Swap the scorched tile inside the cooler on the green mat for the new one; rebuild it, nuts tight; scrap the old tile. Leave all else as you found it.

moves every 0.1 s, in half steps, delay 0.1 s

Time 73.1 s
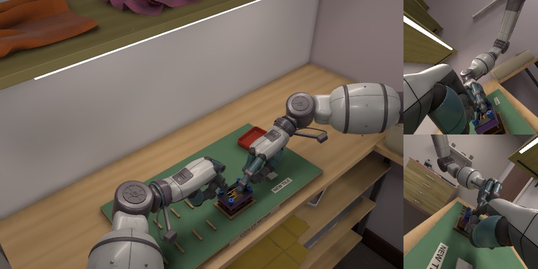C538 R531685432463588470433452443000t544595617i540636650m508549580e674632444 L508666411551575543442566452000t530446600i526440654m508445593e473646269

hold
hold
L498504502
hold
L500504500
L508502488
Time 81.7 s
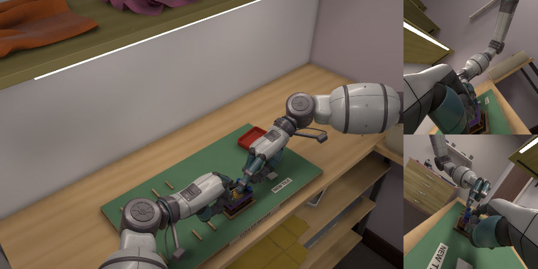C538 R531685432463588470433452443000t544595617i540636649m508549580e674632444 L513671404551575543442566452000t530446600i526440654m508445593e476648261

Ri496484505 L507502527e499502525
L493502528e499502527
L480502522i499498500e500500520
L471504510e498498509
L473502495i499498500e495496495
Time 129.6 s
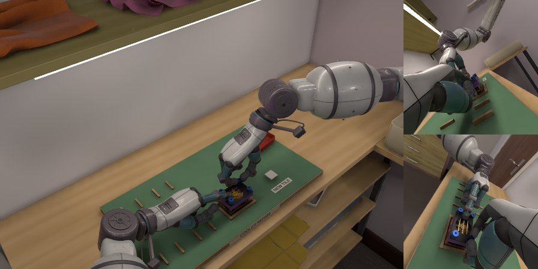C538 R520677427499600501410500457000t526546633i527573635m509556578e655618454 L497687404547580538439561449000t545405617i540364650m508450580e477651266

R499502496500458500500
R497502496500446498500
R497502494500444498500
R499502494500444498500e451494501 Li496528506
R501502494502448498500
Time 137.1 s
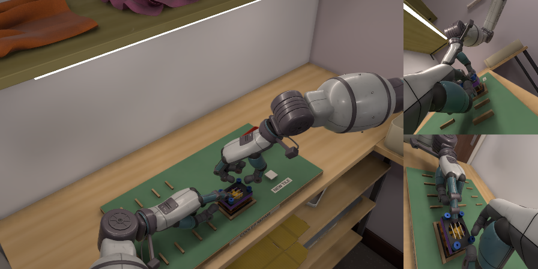C538 R521677427499600502401499512011t524536633i526580635m509554592e659623452 L497687404547580538439560449000t545405617i540364650m508450580e477651266

Rt500502500i500497500
Rt500504500i500495500
Li497525506
Rt500503500i500495500
Rt500502500i500495500
Rt500502500i500500501
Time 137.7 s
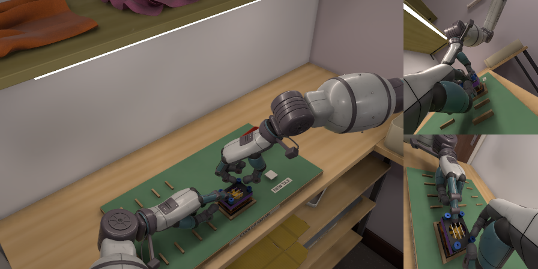C538 R521677427499600502401499512003t524540633i527574636m509554592e659623452 L497687404547580538439560449000t545405617i540364650m508450580e477651266

Rt500503500i500501500
Rt500504500
Rt500504500
Rt500504500
Rt501502498i501496498
Rt501509495i502489495m500500497
Rt502515491i503483491m500499496
Rt502517491i503483491
Rt503517491i504483491m500500496
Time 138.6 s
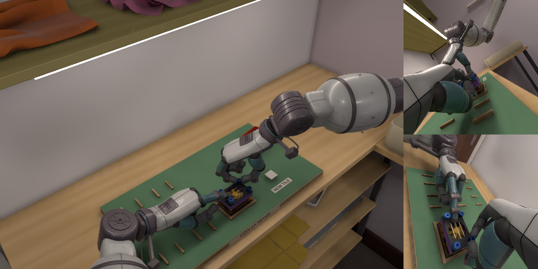C538 R521677427499600502401499512000t524546632i527573634m509554589e659623452 L497687404547580538439560449000t545405617i540364650m508450580e477651266

Rm500500496
Rm500500496
Rm500500496
hold
R498500500500496500500m500500496
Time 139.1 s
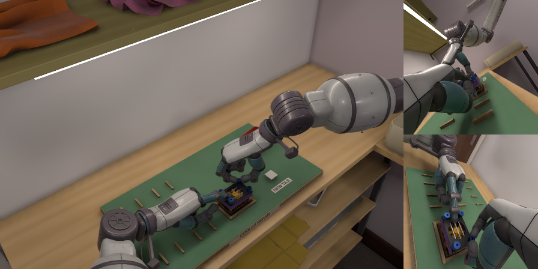C538 R521677427499600501401499513000t524546632i527572634m509554583e659623452 L497687404547580538439560449000t545405617i540364650m508450580e477651266

R496500501500478500500
R496500499500460500500e497468515
R496500499500448500500t503515492i503485492m500501498
R496500499498446498500t502512494i502488494
R495500497498444498500t502514493i503486493m500502498
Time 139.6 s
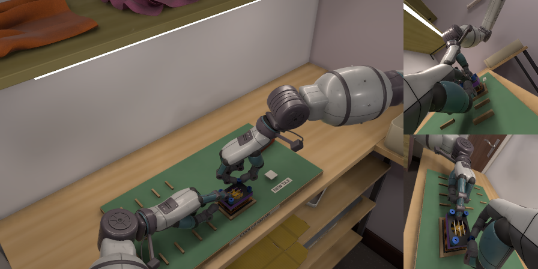C538 R520677427499600502401499485000t525546632i527572634m509554580e658619454 L497687405547580538439560449000t545405617i540364650m508450580e477651266

R495500497498448500500t501516492i503484492
R498500498500466500500t501517491i503483491
hold
hold
R498502498t502517491i498484490
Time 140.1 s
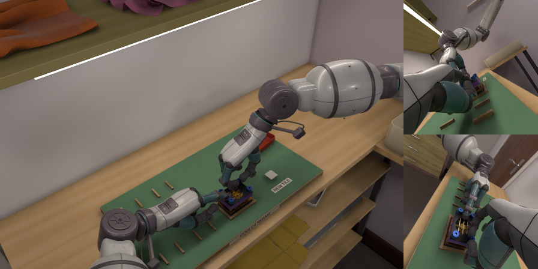C538 R520677427499600502409500458000t524546632i533571635m509556578e655615455 L497687404547580538439560449000t545405617i540364650m508450580e477651266

hold
R498502498500488500500
R498500498500468498500
R497500496500452498500t506517491
R495500497500446498500
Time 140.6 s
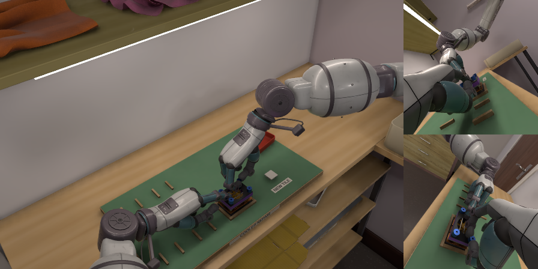C538 R520677427499600501416500446000t522547632i537569634m509556578e653615456 L497687404547580538439560449000t545405617i540364650m508450580e477651266

R495500497500446500500e455496501
R497500496500446498500t508517491i494486491
R498500498500456498500
R498502498500476498500
Ri502485492
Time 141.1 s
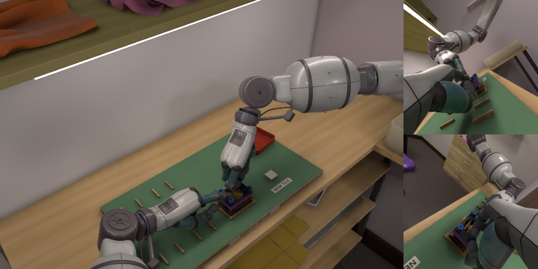C538 R520677426499600501446500416000t524545633i527571635m509556578e643615456 L497687404547580538439560449000t545405617i540364650m508450580e477651266

hold
hold
R496502501502480498500
R496502501502460498500
R494502501500448500500e445494499
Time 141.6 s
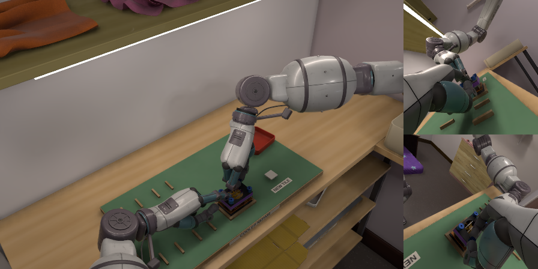C538 R520677426499600501454501411000t525545633i527572635m509556578e640615455 L497687404546580538439560449000t545405617i540364650m508450580e477651266

R496502499500446500500
R498502498502446498500
R498502498502450498500
R498502500502466498500
R500502500
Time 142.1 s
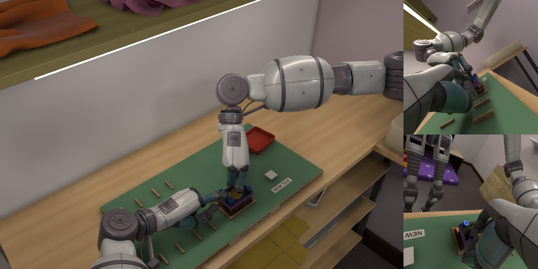C538 R519677425498600500497500400000t529545633i527572635m509556578e627614454 L497687404547580538439560449000t545405617i540364650m508450580e477651266

hold
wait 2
Rt500509496i502492496
Rt499500500i500499500
Rt500499500i500501500
hold
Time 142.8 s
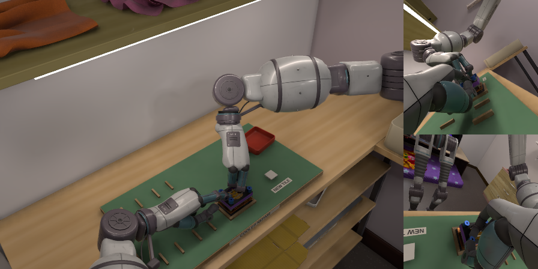C538 R519677425499600501500501400000t528544633i527573636m509556578e625614454 L497687404547580538439560449000t545405617i540364650m508450580e477651266

Rt501500499
Rt500500499i500501499
Rt500496500i499505500m500500501
Rt498492500i499508499m500499506
Rt496492500i499506500m500499507
Rt497497500i500502500m500500507
Rt497500500m500500508
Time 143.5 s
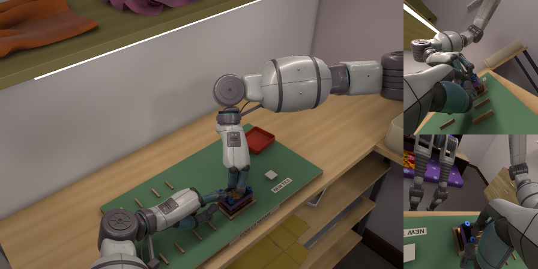C538 R519677425499600501500501400011t527536633i526580635m509555583e625614454 L497687404547580538439560449000t545405617i540364650m508450580e477651266

Rm500500507
Rm500499506
hold
hold
R498484500
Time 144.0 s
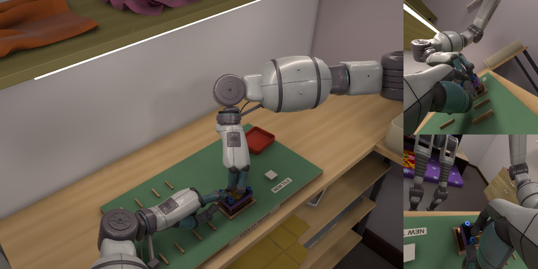C538 R519677425499600501500501400010t524536633i526580635m509554593e625614454 L497687404547580538439560449000t545405617i540364650m508450580e477651266

R500468500500504500500
R502468500500522500500e527484511
R507486497500544498500e551492510
R509498496500560498500e571500511
R509502494498568500500e581506507
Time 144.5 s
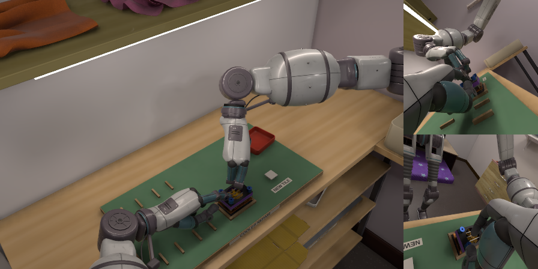C538 R520672424500600502480502402010t524536633i526580635m509554593e630612456 L497687404547580539439560449000t545405617i540364650m508450580e477651266

R509504494498572502500e585504506
R509504494498574502500
R511506492500572502500
R511506492500572502500
R511506492500572502500
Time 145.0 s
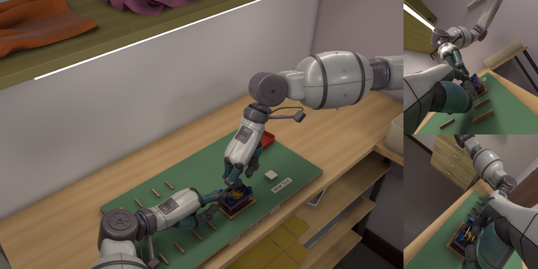C538 R523672422500600502428501431010t524536633i526580635m509554593e648612457 L497687404547580539439560449000t545405617i540364650m508450580e477651266

R511506492498572502500
R511506492498572502500
R509506492500572502500
R509506492500572502500
R509506492500568502500
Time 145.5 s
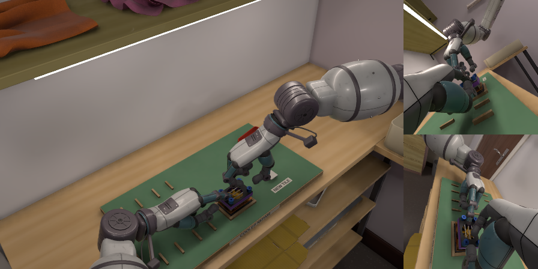C538 R526673420500600501401500486010t524536633i526580635m509554593e661614455 L497687404547580539439560449000t545405617i540364650m508450580e477651266

R506504497500546502500
R500504500502520500500
Li497526506
R498504502
hold
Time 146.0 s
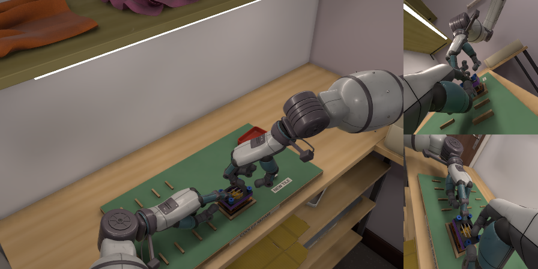C538 R527673419499600501401499512010t524536633i526580635m509554593e663620453 L497687404547580538439560449000t545405617i540364650m508450580e477651266

hold
R498518500e500502500
R498532500e501506496
R498530500
R498512502
hold
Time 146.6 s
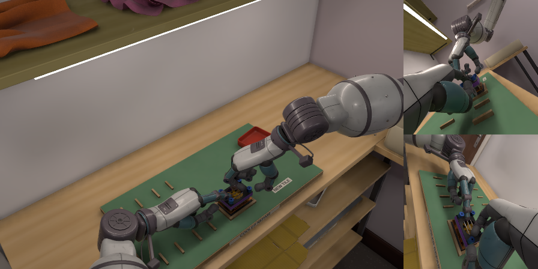C538 R527677419499600501401499512010t524536633i526580635m509554593e663621452 L497687404547580539439560449000t545405617i540364650m508450580e477651266

hold
hold
Rt500503500i500497500
Rt500504500i500495500
hold
Rt500503500i501495500
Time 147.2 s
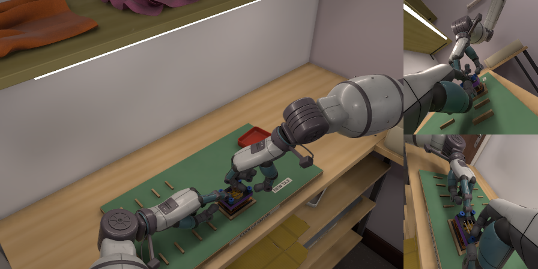C538 R527677419499600501401499512006t524539633i526577635m509554593e663621452 L497687404547580538439560449000t545405617i540364650m508450580e477651266

Ri501495500
Rt500502500i500500499
Rt500503500i500501499
Rt500504500
Rt500504500
Rt500504500
Rt500501499i500497499
Rt501506497i501493497m500500497
Rt502510494i502488495m500499496
Rt502511494i502489494
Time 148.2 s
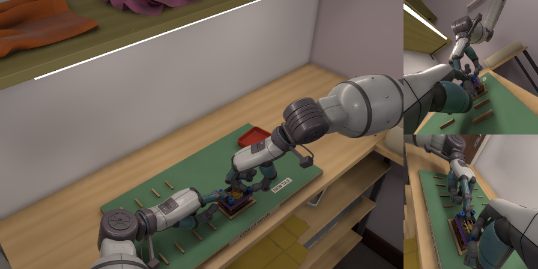C538 R527677419499600501401499512000t524545633i527574635m509554591e663621452 L497687404547580538439560449000t545405617i540364650m508450580e477651266

Rt502512494i502488495m500500496
Rt502513494i502487494m500500496
Rt503515493i503486493m500500496 Li496525506
Rt503515492i503485492m500500496
Rt503516492m500500496
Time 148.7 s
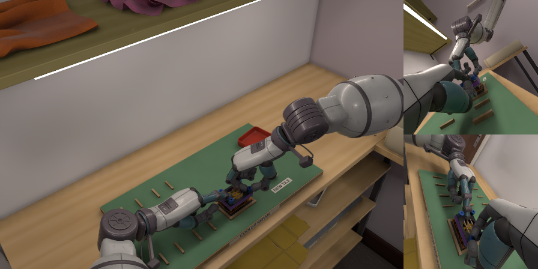C538 R527677420499600501401499512000t524546632i527573634m509553585e663621452 L497687404547580538439560449000t545405617i540364650m508450580e477651266

R498500498500496500500m500500496
R496500499500480500500
R495500497500460500500i503485492m500501497
R495500497500448500500
R496500499498444498500
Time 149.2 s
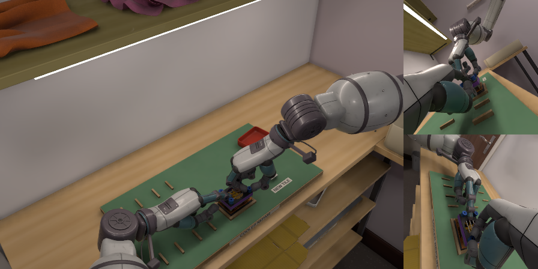C538 R527677419499600502400499495000t524546633i527573635m509554580e663619453 L497687404547580538439560449000t545405617i540364650m508450580e477651266

R496502499498444498500m500501499
R494500499498448498500t502514493i503486493
R496500499500466500500t501515492i503485492e482482510
hold
Rt500516491i503484491
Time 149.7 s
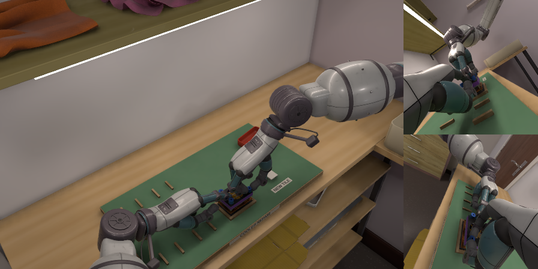C538 R526677419499600501409499458000t527546633i527573635m509555579e659612456 L497687404547580538439561449000t545405617i540364650m508450580e477651266

Li497526506
hold
R497502496500488498500
R499502496500468498500
R497502494500452498500
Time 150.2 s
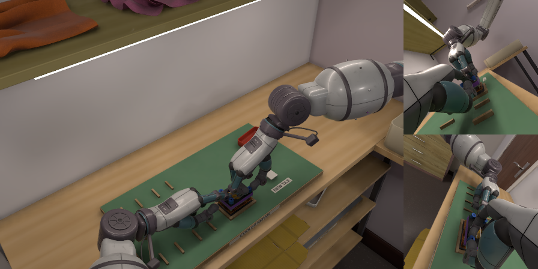C538 R526677419499600501412500453000t526546633i530573635m509555579e659612456 L497687404547580538439560449000t545405617i540364650m508450580e477651266

R497502494500446500500
R499502496500444500500
R499502496500444498500
R499500496500456498500e458498502
R500500498500476498500
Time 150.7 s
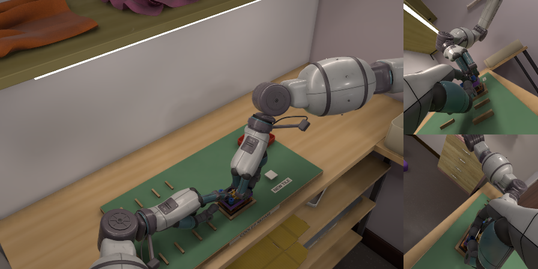C538 R526677419498600501441500419000t524546633i530572635m509555579e650612457 L497687404547580538439560449000t545405617i540364650m508450580e477651266

hold
R502502498502498498500
hold
R500502500502496498500
R502502498500480498500
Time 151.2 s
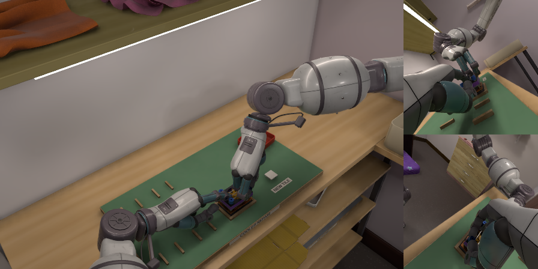C538 R526677419499600501446500416000t524546633i530572635m509555579e647612457 L497687404547580538439560449000t545405617i540364650m508450580e477651266

R502502498500460500500
R502502498502448500500 Li496526506
R502502498502446498500
R502502498502444498500e440492497
R502502498502448498500
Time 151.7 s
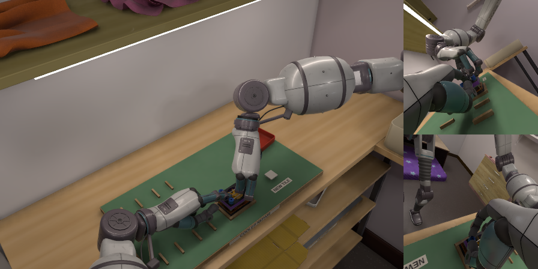C538 R525677418499600501479500402000t523546633i530572635m509555579e638612456 L497687404547580538439560449000t545405617i540364649m508450580e477651266

R502500500502466498500t504516492
R502502500502486498500
hold
hold
hold
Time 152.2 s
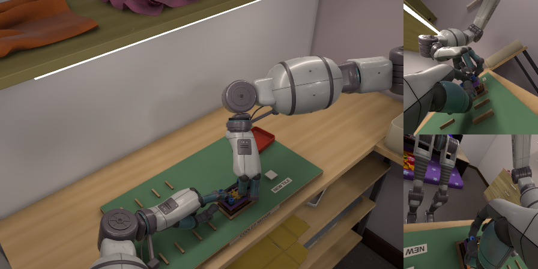C538 R525677418499600501500501400000t524546633i530572635m509555579e631611456 L497687404547580538439560449000t545405617i540364650m508450580e477651266

Rt503509496i500492496
Rt499500500i500499500
R504502501t500499500i500501500
hold
Rt500500499i500501499
Rt501500499
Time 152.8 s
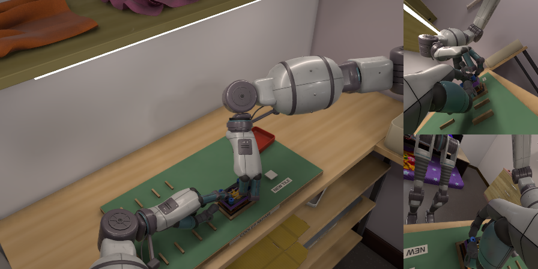C538 R526677418499600501500501400001t523543633i530574635m509555579e631611456 L497687404547580538439560449000t545405617i540364650m508450580e477651266

Rt501496500i500505500m500500501
Rt501492500i498506500m500499507
Rt501492501i497505501
Rt500496500m500500507
Rm500500507
Rt500501500i499500500m500500507
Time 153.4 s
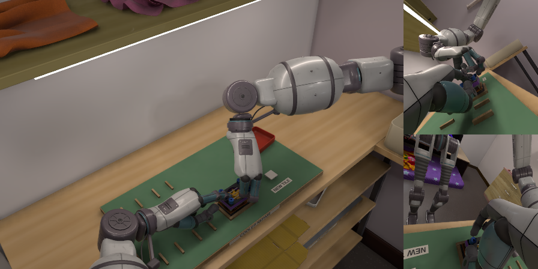C538 R526677418499600501500501400011t524536633i527580635m509555586e631611456 L497687404547580538439560449000t545405617i540364650m508450580e477651266

Li497526506
hold
hold
R498476502494506501500 L500510502
R501454504489514504500 L501498504
R505454507476530513500 L503486504
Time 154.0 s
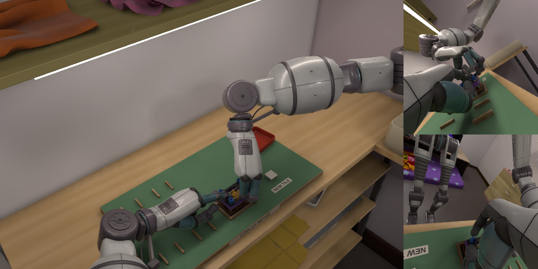C538 R526676418499600500498500400010t524536634i526580635m509554592e632611456 L497686404547580538439560449000t545405617i540365650m508450580e477651266

R511474506463546517500e599528497 L503478504494500509500i497522505
R515486505453554521500e620542487 L507478507487500519500i497520504
R514484508452556524500e624546478 L512482512481500526500i498513502
R513488506452558524500e624550468 L508500509484500521500i499508501
R515490503452558524500e622554458 L503522504i499504500
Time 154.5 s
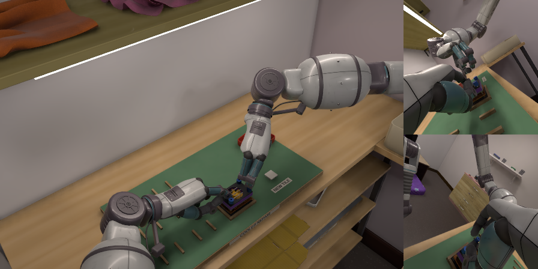C538 R527667418480595474466469411010t524536634i526580635m509554592e654617455 L499681406538587532433550445000t545405617i539382655m508450580e472645267

R515490501452558524500e619556450 L500538500i499498500
R513492504456554523500e608554446 L502542502i499498500
R509498504471536516500e572538460 L505540503i499499501
R505502505485516509500 Li498504502
R499502504 Li498505502
